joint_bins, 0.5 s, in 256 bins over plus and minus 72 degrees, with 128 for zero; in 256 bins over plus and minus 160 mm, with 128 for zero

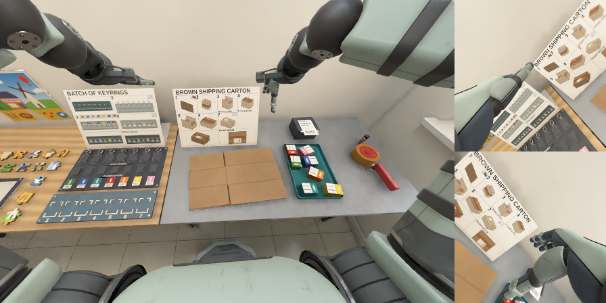R joints 152 27 49 100 57 -17 -20, 536 -168 379, 0 0 -100, 100 0 0, 81, tips 13 -10 103, 18 89 104, 3 90 105, -11 90 102. L joints 151 39 59 99 72 -16 -32, 514 227 404, 0 0 -100, -100 0 0, 29, tips 59 -79 66, 22 -118 85, 3 -123 92, -14 -117 86. Torso joints 725. Base. Head -4 54. Camera 128 -5 669, 59 -4 -81, -7 -100 0

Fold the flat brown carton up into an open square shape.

125 144 125 140 115 137 113 236 128 134 129 128 122 129 128 121 128 128 121 128 125 137 126 137 120 130 116 75 125 126 127 128 128 128 128 125 125 128 127 127 128 128 128 128 128 128
